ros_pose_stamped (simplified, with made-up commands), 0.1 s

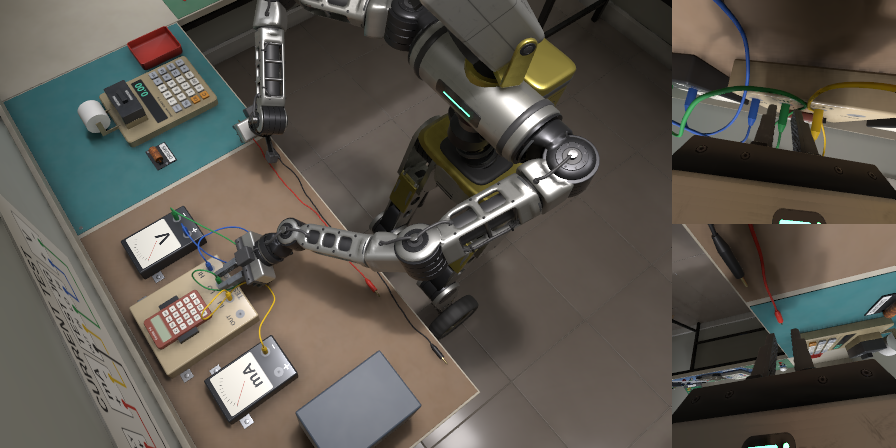R 363 -421 77, 0 -64 -76, 100 0 0, 21. L 634 -101 61, 81 -25 -54, 30 96 0, 21. Base. Camera 703 400 1182, -28 -37 -89, -81 59 1
right_pose: {position: {x: 0.3633, y: -0.4207, z: 0.0766}, orientation: {x: 0.665, y: 0.663, z: -0.242, w: 0.243}}
right_gripper: {position: 0.0205}
left_pose: {position: {x: 0.6336, y: -0.1006, z: 0.0612}, orientation: {x: 0.131, y: 0.867, z: -0.072, w: 0.476}}
left_gripper: {position: 0.0215}
base: {forward: 0.0000, left: 0.0000, turn_left: 0.000}

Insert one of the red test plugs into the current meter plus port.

right_pose: {position: {x: 0.3561, y: -0.4194, z: 0.0705}, orientation: {x: 0.666, y: 0.663, z: -0.243, w: 0.243}}
left_pose: {position: {x: 0.6338, y: -0.1006, z: 0.0610}, orientation: {x: 0.131, y: 0.867, z: -0.072, w: 0.476}}
